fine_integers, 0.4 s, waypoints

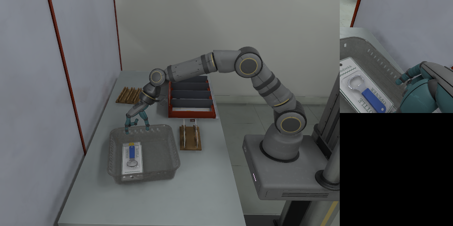R 619 -6 120, -6 17 -98, 95 30 -1, 45, tips 12 0 105, 13 78 106, 5 36 62. Base. Camera 485 791 731, 1 -83 -55, -100 -1 0
61898,-574,12009,-17646,-24127,-1485,4465,1239,-12,10455,1270,7815,10553,542,3611,6219,0,0,0

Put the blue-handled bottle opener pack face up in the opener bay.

64116,4483,6497,-15897,-25257,-1367,4453,1235,0,10457,1274,7835,10550,543,3612,6230,1,8,0
